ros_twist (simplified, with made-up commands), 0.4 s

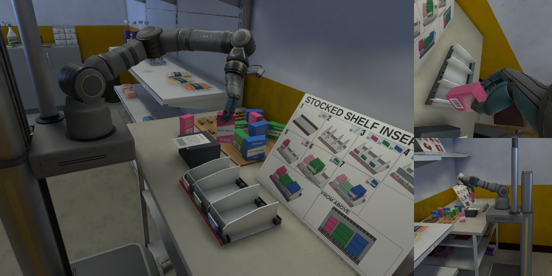R 418 -230 208, -22 13 -97, -50 -87 -1, 26, tips 12 19 104, 18 58 105, 3 57 106. Base. Camera 45 -867 495, 40 81 -44, 90 -43 3

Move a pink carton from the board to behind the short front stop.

twist: {linear: {x: -0.104, y: -0.032, z: -0.054}, angular: {x: 0.00, y: 0.01, z: -1.12}}
gripper: {position: 0.011}
thumb: {thumb_x: 0.000, thumb_y: 0.000, thumb_z: 0.000}
index: {index_x: 0.000, index_y: 0.000, index_z: 0.000}
middle: {middle_x: 0.000, middle_y: 0.000, middle_z: 0.000}
cmd_vel: {linear: {x: 0.000, y: 0.000}, angular: {z: 0.000}}
